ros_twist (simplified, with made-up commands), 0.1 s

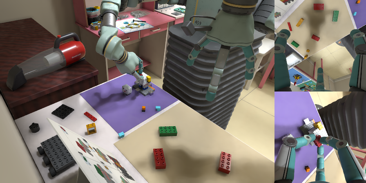R 417 -60 104, -64 -13 -76, -55 76 34, 18, tips 0 -22 146, 6 4 145, -19 12 147. L 471 324 321, 0 0 -100, 0 -100 0, 142, tips 0 82 147, 71 -41 147, -71 -41 147. Base. Camera 860 542 577, -47 -64 -61, -82 57 2

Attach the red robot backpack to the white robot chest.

right_twist: {linear: {x: 0.000, y: 0.000, z: 0.000}, angular: {x: 0.00, y: 0.00, z: 0.00}}
right_gripper: {position: 0.003}
right_thumb: {thumb_x: 0.000, thumb_y: 0.000, thumb_z: 0.000}
right_index: {index_x: 0.000, index_y: 0.000, index_z: 0.000}
right_middle: {middle_x: 0.000, middle_y: 0.000, middle_z: 0.000}
left_twist: {linear: {x: 0.000, y: 0.000, z: 0.000}, angular: {x: 0.00, y: 0.00, z: 0.00}}
left_gripper: {position: 0.142}
left_thumb: {thumb_x: 0.000, thumb_y: 0.000, thumb_z: 0.000}
left_index: {index_x: 0.000, index_y: 0.000, index_z: 0.000}
left_middle: {middle_x: 0.000, middle_y: 0.000, middle_z: 0.000}
cmd_vel: {linear: {x: 0.000, y: 0.000}, angular: {z: 0.00}}
